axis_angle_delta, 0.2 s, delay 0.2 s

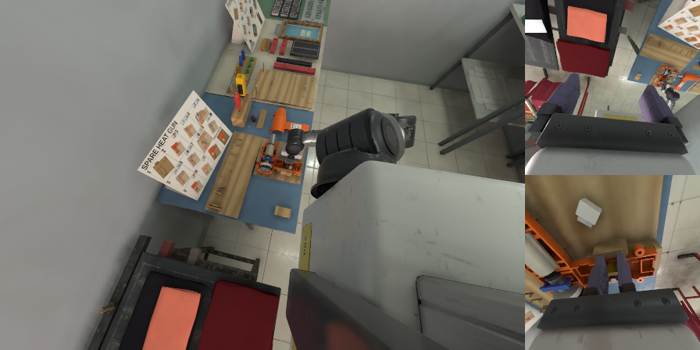R 105 -466 919, 0 1 -100, -100 9 0, 17. L 454 118 1521, 0 0 -100, 0 -100 0, 94. Base. Head -80 69. Camera 170 -55 1711, 6 -36 -93, -98 -17 0

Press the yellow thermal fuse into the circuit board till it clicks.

right position: 0.1 0.2 -0.2; rotation: -0.42 0.23 -0.88 0.2; gripper: 0.0
left position: 0.0 0.0 0.0
base: 0.0 0.0 0.0
head: 0.1 0.0
